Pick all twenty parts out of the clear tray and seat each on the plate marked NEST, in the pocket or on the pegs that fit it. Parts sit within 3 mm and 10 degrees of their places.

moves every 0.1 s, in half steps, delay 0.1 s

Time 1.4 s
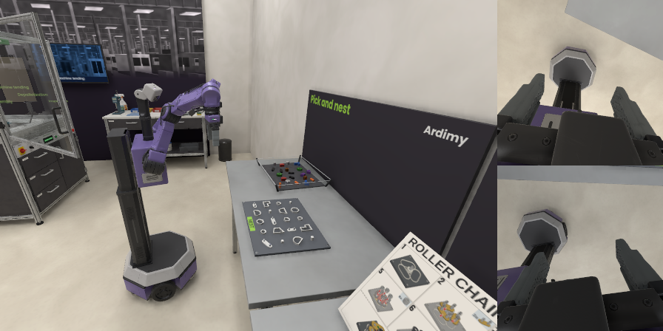C523 R460582500500600500537500407094e398558547 L445582619500600500537500407094e372565635

hold
R500496500 L500496500
R500486500e500486500 L500486500e500486500
R500472500e500472500 L500472500e500472500
R500456500e500456500 L500456500e500454500
R498442499e499446497 L498440499e505452498
R497432501e498442493 L500432500e512454496
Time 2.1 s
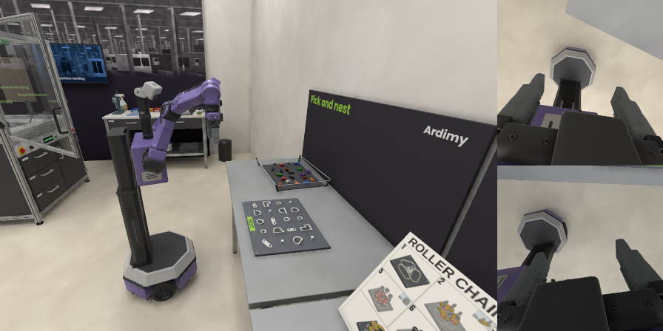C523 R460579500500600500537500407094e397554547 L445578619500600500537500407094e372562635

R500434500e498442493 L500434500e510452497
R500440500e500444496 L500440500e505450498
R500444500e501444498 L500444500e503448499
R500444500e500444500 L500444500e500446500
R500444500e500444500 L500444500e500444500
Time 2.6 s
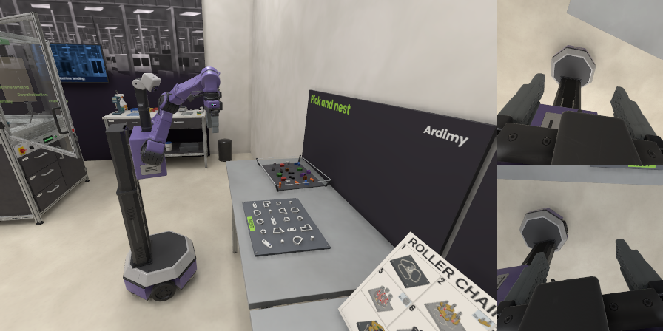C523 R460566500500600500537500407094e397543546 L445565619500600501537500407094e373552634

R500444500e499444502 L500446500e497442501
R500444500e500444500 L500444500e500444500
R500446500e499444502 L500446500e497442501
R499444502e499444502 L499444502e500444500
R499446502e499444502 L500446500e497444501
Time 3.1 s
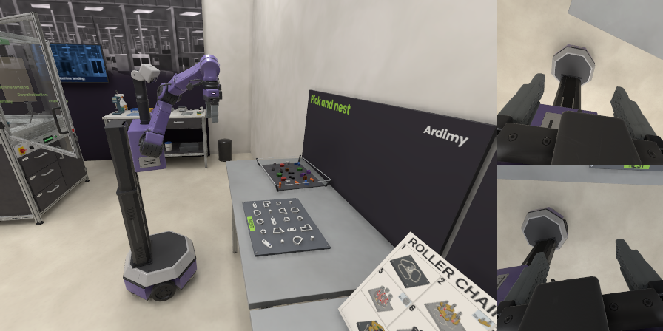C523 R460554499500600500537500407094e397531546 L445554619500600500537500407094e373541634

R499446502e501446503 L499446502e497442501
R500454500e502448507 L500454500e492438503
R500466500e503456510 L500466500e489444502
L500480500
L500492500
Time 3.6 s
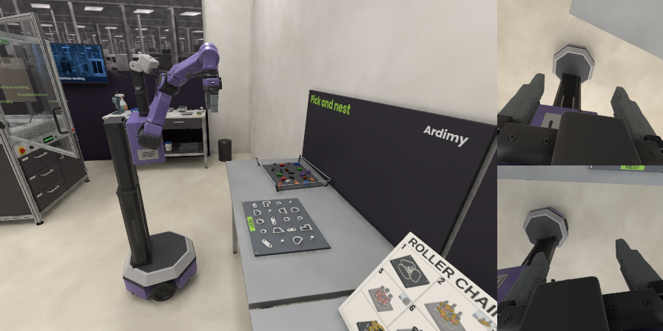C523 R460544500500600500537500407094e397520547 L445544619500600501537500407094e372529635

hold
R500498500
hold
hold
B500500499
B500500494
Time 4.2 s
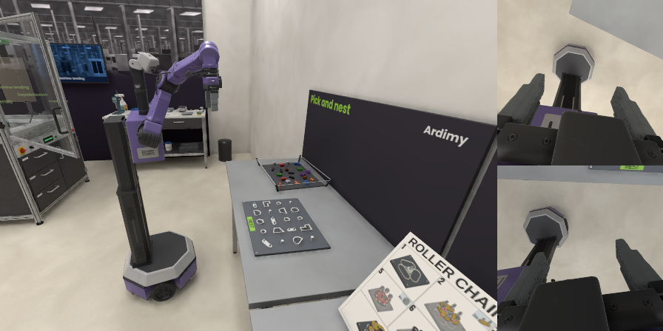C523 R460543500500600500537500407094e398519547 L445543619500600500537500407094e372527635

B500500485
B500500474
R500500496 B500500464
R498500495 B500500454
R498500495 L500500496 B500500444
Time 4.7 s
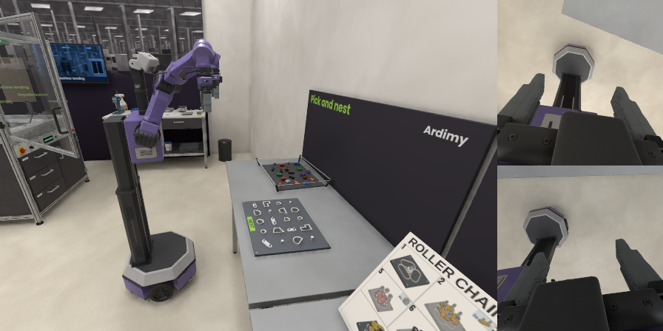C523 R454543490500600500530500405094e396519543 L448543610500600500530500405094e375527632

R497500497 B500500436
B500500429
L499498497 B500500423
B500500418
B500500415
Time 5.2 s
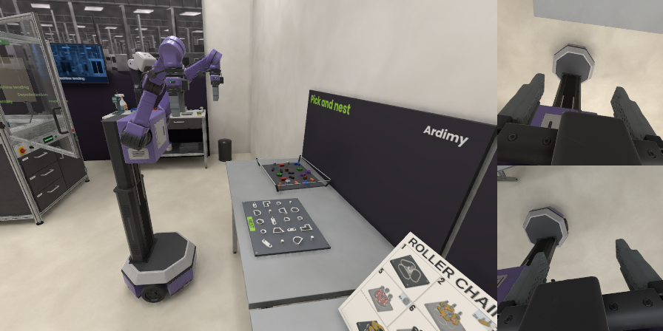C523 R430543465500600500507500400094e387519530 L453543582500600500507500400094e387527622

R496498499 B500500413
B500500412
B500500412
B500500413
B500500416
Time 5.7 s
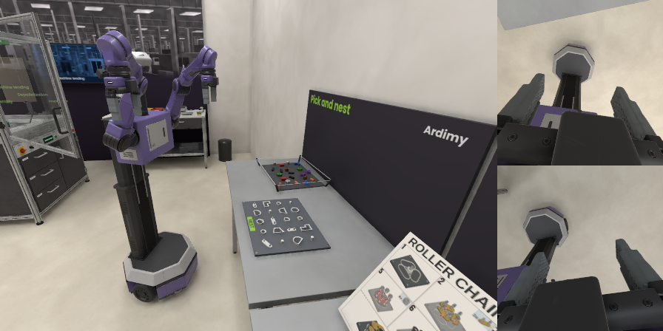C523 R392543441500600500477500403094e371519517 L449543547500600500477500403094e398527604

B500500421
B500500427
R501500503 B500500433
B500500441
L501500503 B500500450
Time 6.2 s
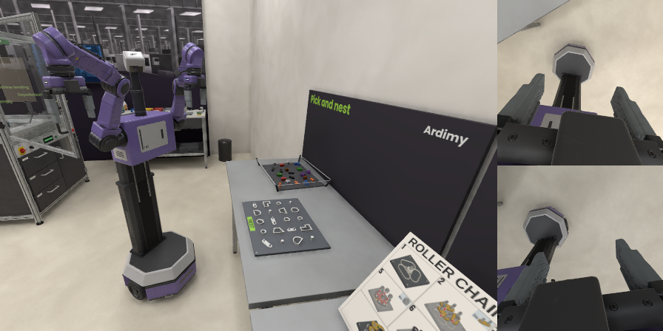C523 R355543431500600500452500412094e353519510 L437543518501600500453500412094e403527586

R504500501 B500500460
B500500470
L503500503 B500500480
R504498501
R504498501 L503500503 B504500497
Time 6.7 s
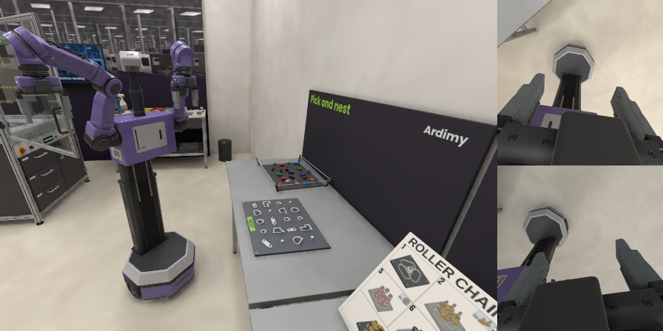C523 R338544430500600500443500418094e345519508 L430543507501600500443500418094e404527577

B513500498
L504500501 B524500495
B534500492
B543500489
B552499487
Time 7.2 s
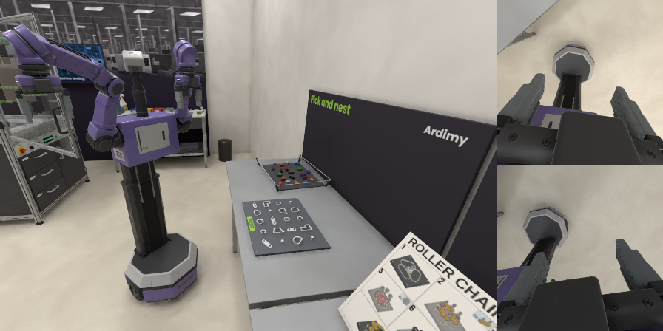C523 R344543424500600500441500419094e350519503 L437543501501600500442500419094e410527572

B560499485
B566499484
B570499484
B573499483
B575499482
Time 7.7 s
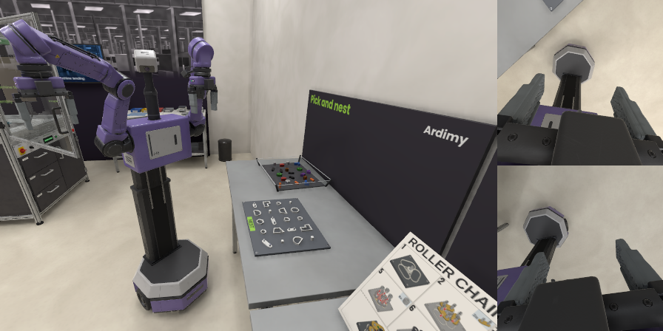C523 R361543405500600500437500422094e370519485 L458543476501600500437500422094e434527550

B575499482
B574499482
B570499483
B566499484
B559499486
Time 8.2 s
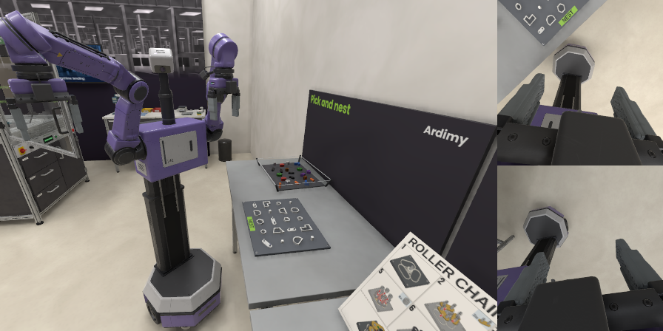C523 R381544382500600500433500426094e394519461 L482543447500600500433500426094e462527522

B552499488
B544499490
B535500492
R496498505 B524500495
B513500497
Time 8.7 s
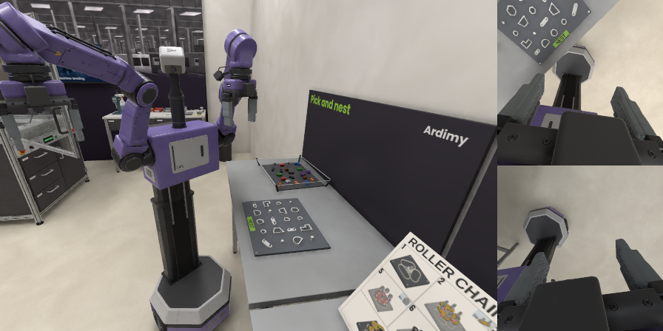C523 R392544366500600500430500429094e409519444 L495543428500600500430500429094e480527502

hold
hold
hold
hold
hold
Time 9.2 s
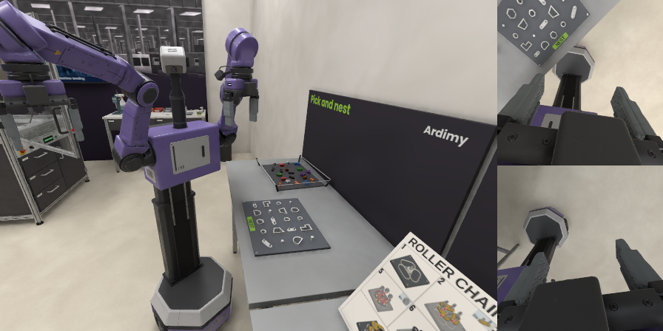C523 R392543366500600500430500429094e411519441 L495543427501600500430500429094e482527500

hold
hold
hold
hold
hold
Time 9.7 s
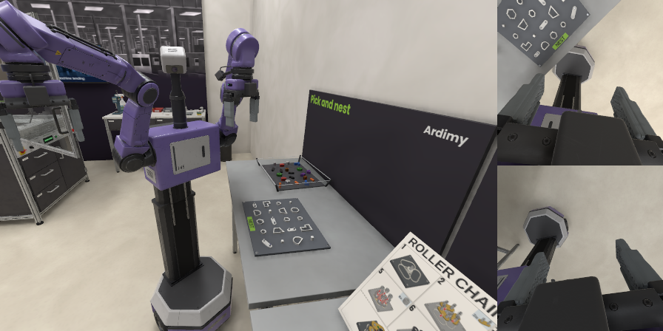C523 R392543366500600500430500429094e411519441 L496543426501600500430500429094e482527500

hold
L504518506500500500460
L509540514500500500460
L517578528500500500460
L525608540500500500486
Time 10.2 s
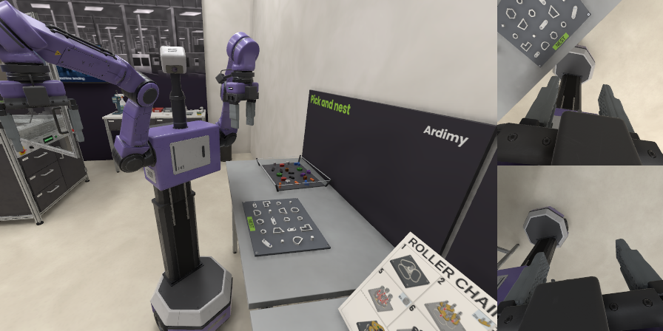C523 R392544365500600500430500429094e411519441 L497547427500600500430501429052e482525502

L534634552
L540648558
L542654563498498499500
L543656566
L544654570e530490550
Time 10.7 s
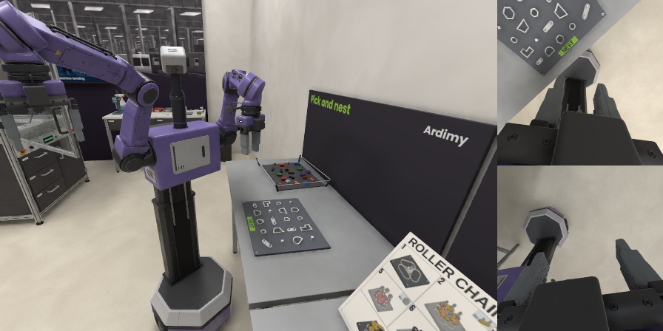C523 R392543365500600500430500429094e411519441 L504574438501600500430500429042e482517518

L546650576500498500500e535496541
L548646581
L552642587500498500500
L555638592500498500500
L557632597500496500500
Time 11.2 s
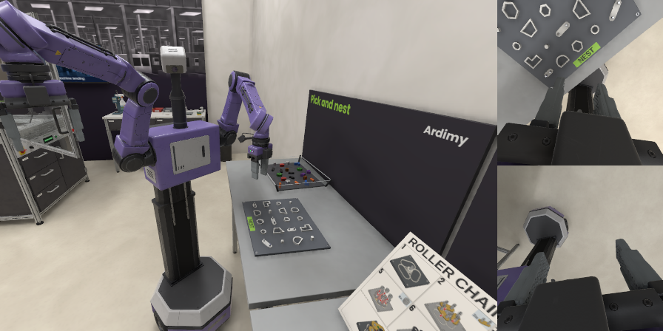C523 R392543365500600500430500429094e411519441 L514605454500600500431500428042e489516526

L559624604
L562618612500496500500
L566606619
L569596627500496500500
L572582635e549520551
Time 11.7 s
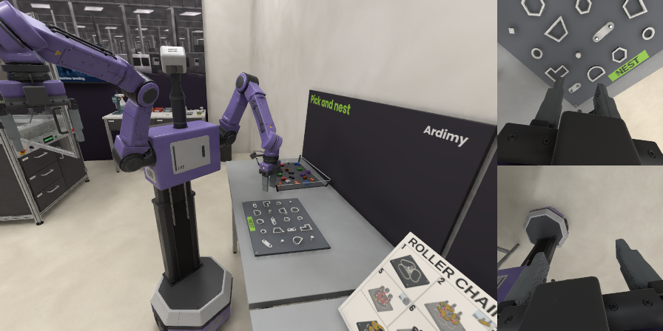C523 R392543365500600500430500429094e411519441 L527630475500600500432500427042e498519531

L574570642501496498500e545520560
L574556646501496498500
L575544651501494498500
L575532655
L575524657503496499500
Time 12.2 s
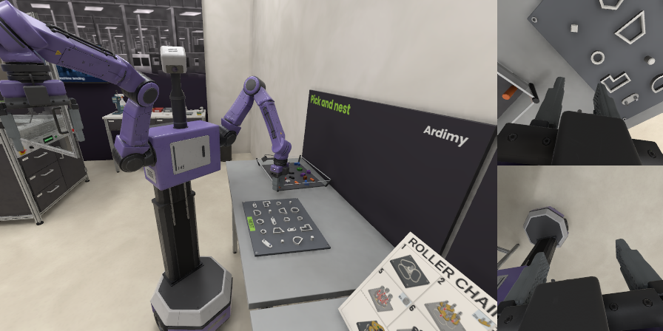C523 R392543366500600500430500429094e411519441 L542643504500600499434499425042e507523544

L574514659503496499500e502514572
L571510660503496499500e497508546
L569506655503496499500e496504526
L563508644503496499500e502508516
L549514613e513512505
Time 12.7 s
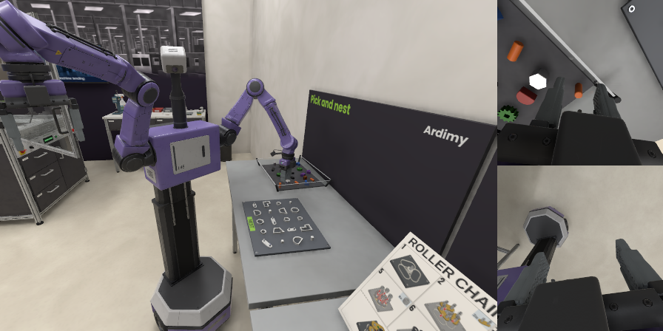C523 R392543366500600500430500429094e411519441 L556646536499600499436499423042e509525558

L534522579e520514497
L520518544e516510491
hold
L504502506
hold
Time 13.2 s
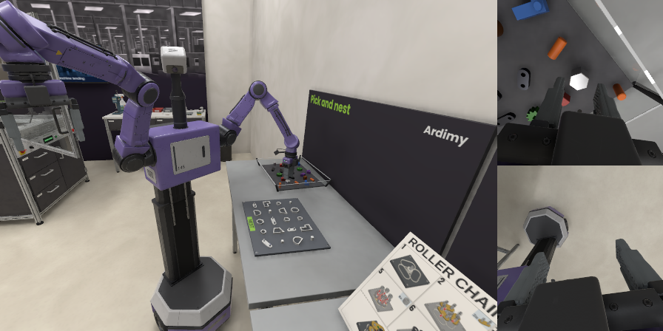C523 R393543366500600500430500429094e411519441 L561649549499600500437499423042e512528559

hold
hold
L502510501
L500524500500502500500e518508488
L499536502e527514480
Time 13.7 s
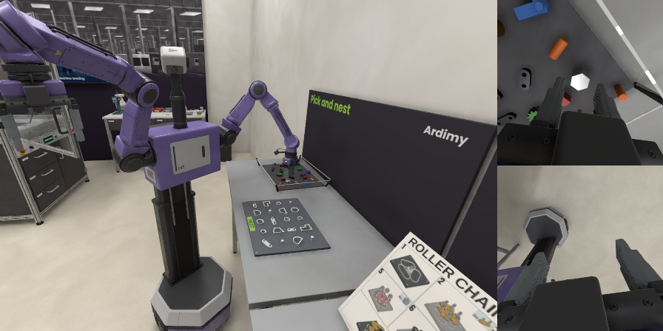C523 R392543366500600500430500429094e411519441 L562650549500600500437500422042e512528559

L499542502
L500538500
L500530500
hold
hold
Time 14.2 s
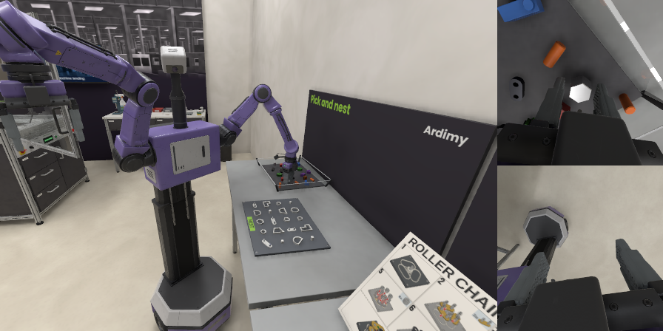C523 R393543366500600500430500429094e411519441 L562657549500600500436500423042e517531556

hold
L498500499500500500460
L500500500500500500460
L500500500500500500471
hold
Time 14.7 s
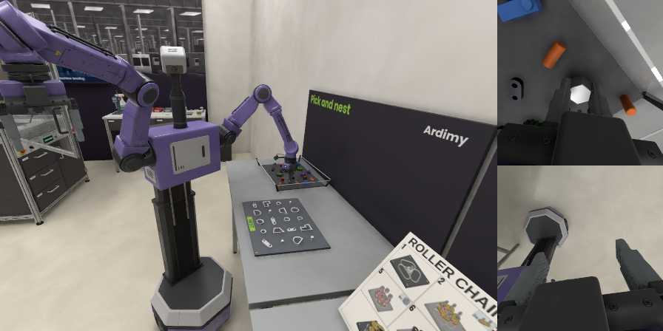C523 R392543366500600500430500429094e411519441 L562658549500600500436500423027e518532556

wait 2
L500482500
L499462497
L500430483e456460475
L498412461500502500500e447450449
L498422416500510500500e455456427
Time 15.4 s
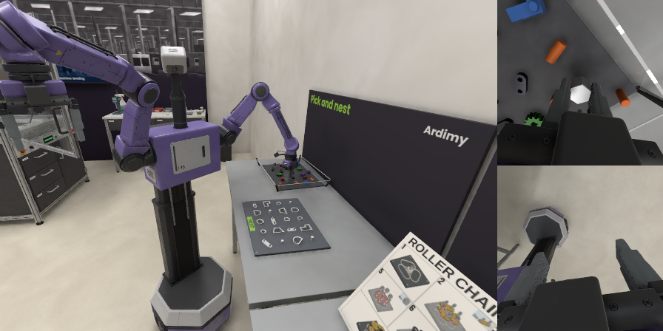C523 R393543366500600500430500429094e411519441 L562651548500600500436500423027e514529555

L495446374500520500500e474474423
L495476346500528500500
L495492335500532500500
L495500333499534502500
L494502331497536501500
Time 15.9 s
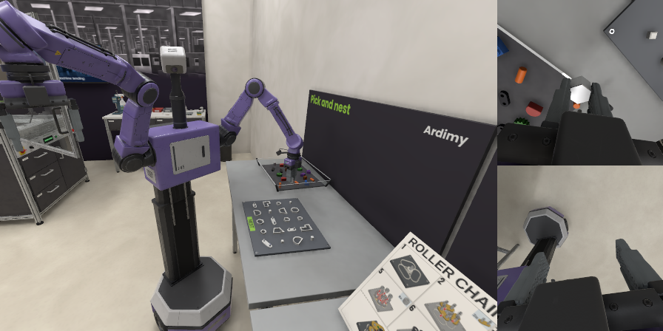C523 R392543365500600500430500429094e411519441 L561642522500600501425501434027e509523540

L494504331497536501500
L494506333498534499500
L494518343498532499500
L496532359498526499500
L496538393498518499500
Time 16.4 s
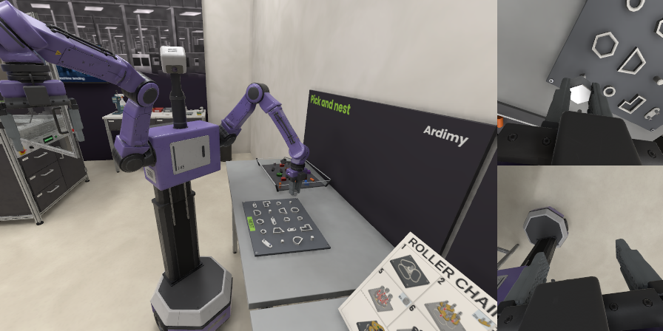C523 R392543365500600500430500429094e411519441 L559644489500600501412500453027e511528523

L498536426498510499500
L500524461
hold
hold
hold
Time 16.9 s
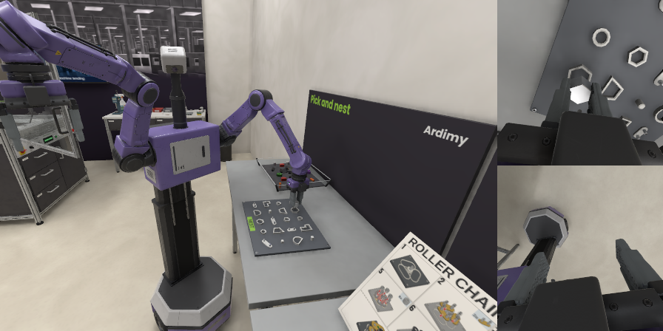C523 R392543365500600500430500429094e411519441 L559650477500600501409500459027e514534514

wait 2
L500512500
L502526501500502500500
L502534501
L502534501
L500528500
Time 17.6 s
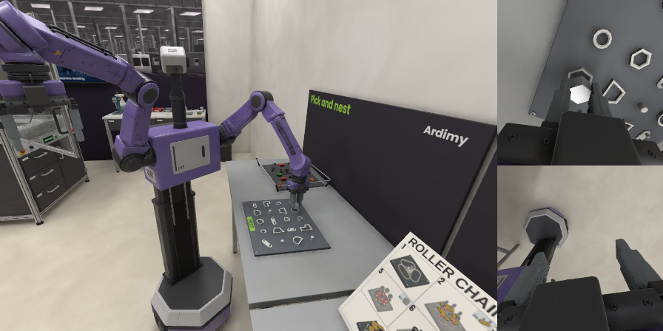C523 R392543366500600500430500429094e411519441 L559653477500600500409500459027e515536513

L499524502
hold
hold
L500502500
hold
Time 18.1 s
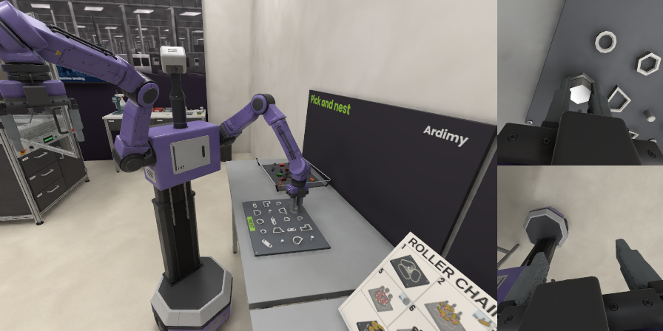C523 R392543366500600500430500429094e411519441 L559657477500600500408500460027e517539512

hold
L500502500500500500511
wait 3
L500488500
L500470500
L502450518500498500500
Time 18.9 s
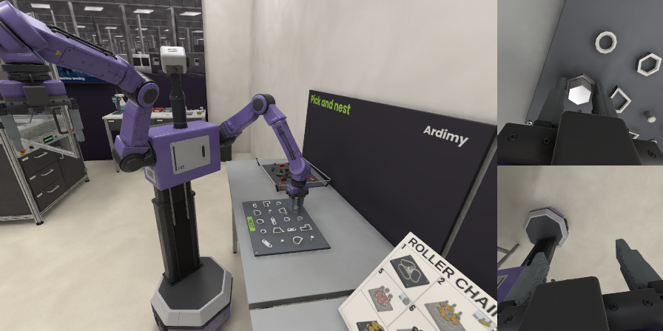C523 R392543365500600500430500429094e411519441 L559657477500600500408500460038e517539512

L507434550
L512438592500494500500
L516456631500488500500
L519478657499482502494
L519494668499478502500
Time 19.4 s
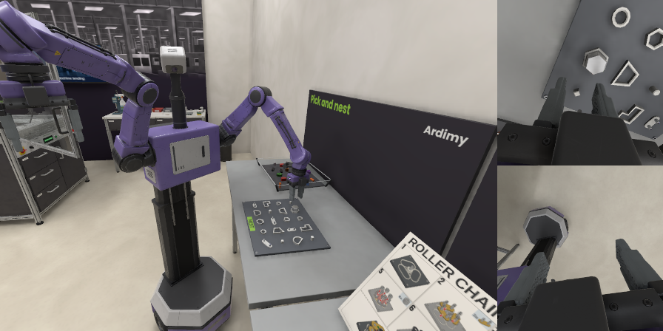C523 R392544365500600500430500429094e411519441 L561646488501600500410501457038e514530522

L520500671501476503500
L520502671502476501500
L522500671502476501500
L521500673503476499500
L521500673503476499500
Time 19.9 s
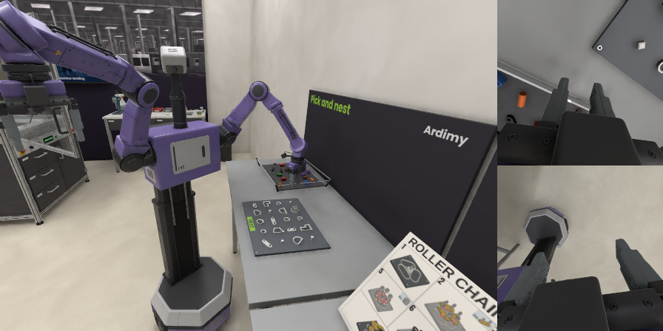C523 R392543365500600500430500429094e411519441 L565645522500600499418499443032e514527541

L521504673502476501500e500506560
L521508669502478501500e507512537
L520514660502480501500e519518518
L517518635503486499500e523522507
L514518602503490499500e524522505
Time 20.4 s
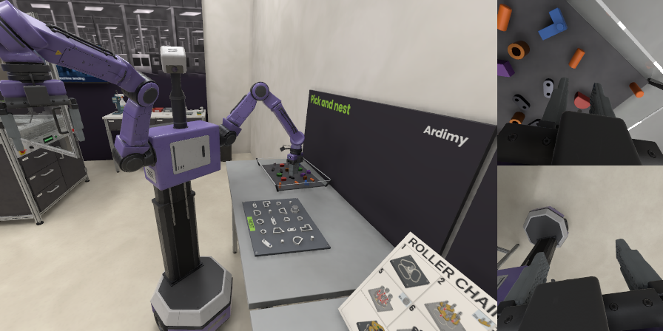C523 R392543366500600500430500429094e411519441 L570646556499600499428499431032e514529554

L509516566e519518505
hold
L501504513
hold
hold
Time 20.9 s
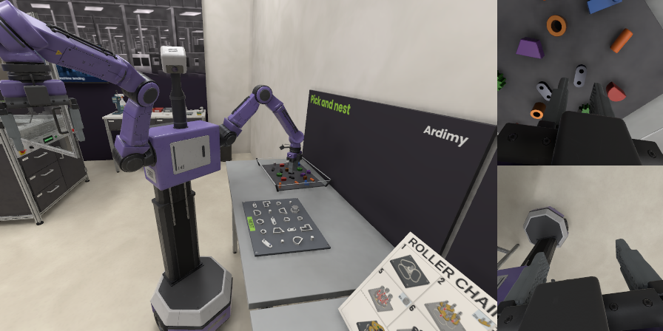C523 R393543366500600500430500429094e411519441 L571649570500600500431500428032e518532555

hold
L500514500
L498530499
L498548499
L498556499
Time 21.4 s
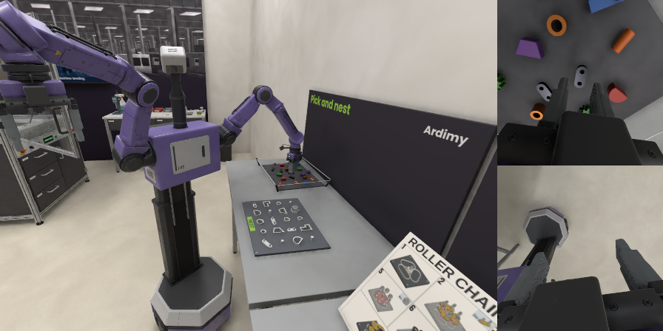C523 R392543366500600500430500429094e411519441 L571651570500600500431500428032e519533555

L500550500
L500538500
hold
hold
L498502499
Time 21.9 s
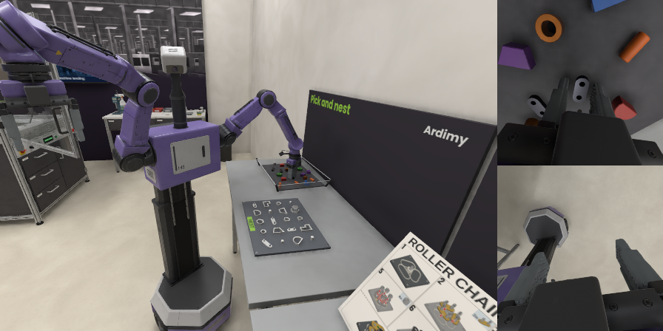C523 R393543366500600500430500429094e411519441 L571660570500600500431500428032e523538556

L498500499500500500468
hold
L500500500
hold
hold
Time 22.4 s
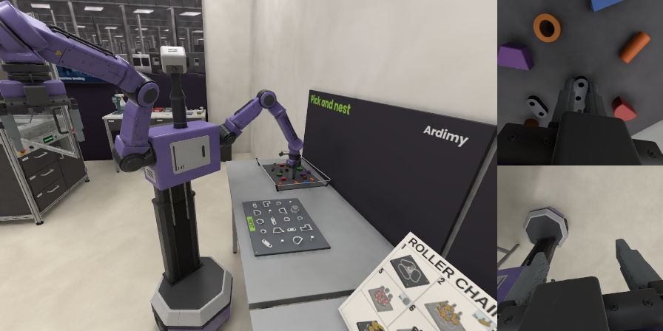C523 R392543366500600500430500429094e411519441 L571660570500600500431500428018e523538556

hold
L500480500
L500458496
L499426474
L494412444500502500500
L483424399500510500500
L474450361500518500500
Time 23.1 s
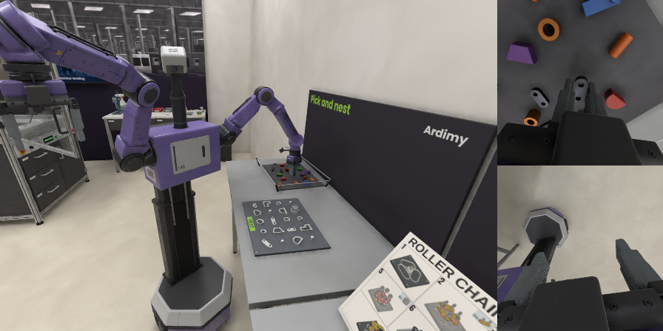C523 R393543366500600500430500429094e411519441 L571651567500600500431500428018e519532553

L462478337499526502500
L451492331499530502500
L436500332497534501500
L423500338497536501500
L409500345498538499500
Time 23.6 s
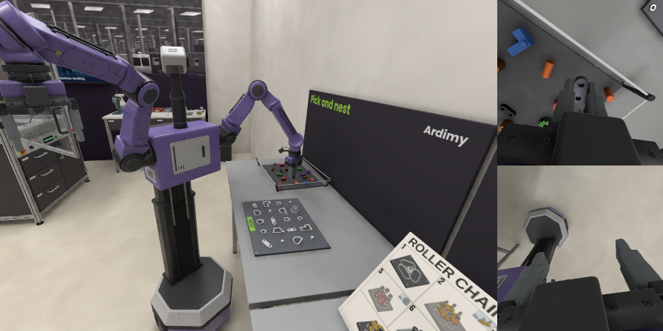C523 R393543365500600500430500429094e411519441 L564645537500600501420501440018e511525538

L398500352498538499500e445480432
L384500361499538502500
L374500370499538502500
L364502381499538502500
L357506392497536501500
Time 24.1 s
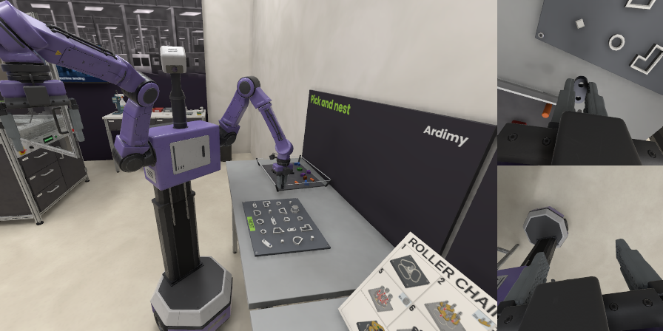C523 R392543365500600500430500429094e411519441 L543645507500600501407501463018e499520524

L358518407497530501500
L367530423497524501500
L393536444
L424536462499508504500
L457524479
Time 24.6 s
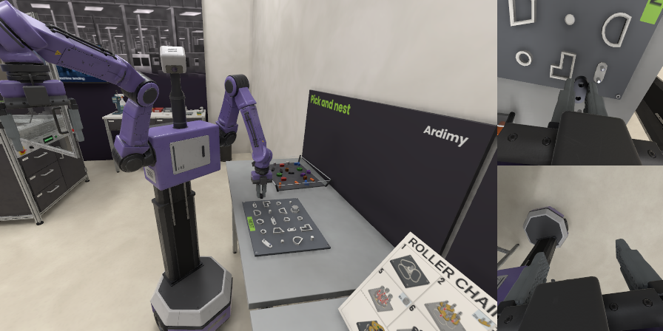C523 R392543365500600500430500429094e411519441 L516649489501600501401501483018e486519514

hold
hold
hold
hold
L500500500
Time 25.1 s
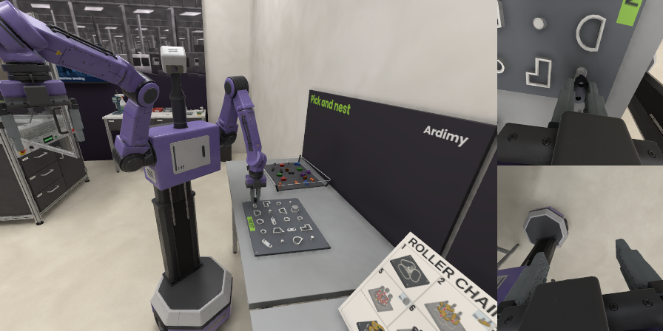C523 R393543366500600500430500429094e411519441 L510652486499600500401499484018e486521512

L500506500
L502518501
L502526501
L500530500
L500526500
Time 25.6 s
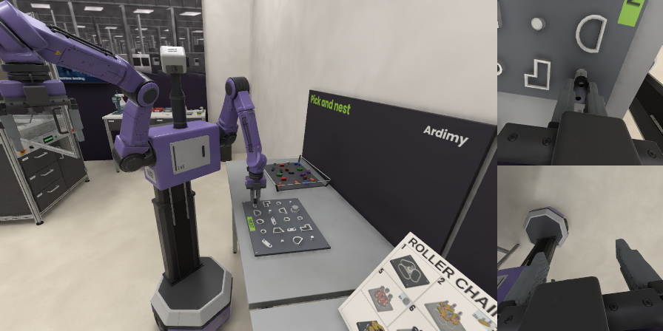C523 R392543366500600500430500429094e411519441 L510654486499600500401499484018e488522510

L500524500
L500516500
L499510502
hold
hold
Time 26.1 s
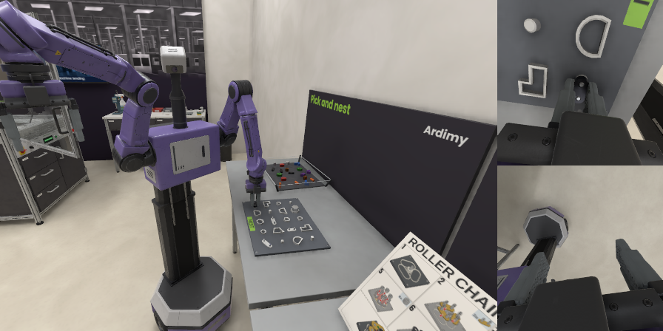C523 R392543365500600500430500429094e411519441 L510659486499600500401499484018e491525507

L500500500501502498500
hold
hold
hold
L500500500500500500510
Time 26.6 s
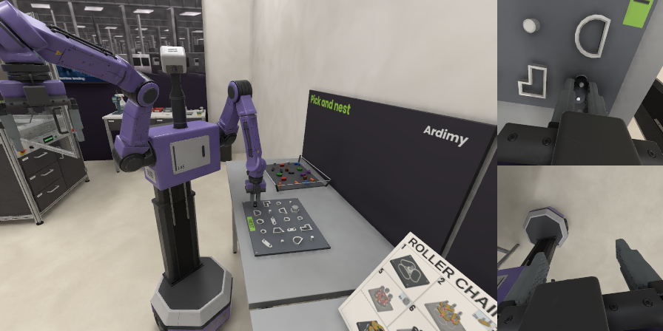C523 R392543366500600500430500429094e411519441 L510659486500600500401500485018e491525507

hold
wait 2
L500498500
L500482500
L503462503
L523438513500496500500
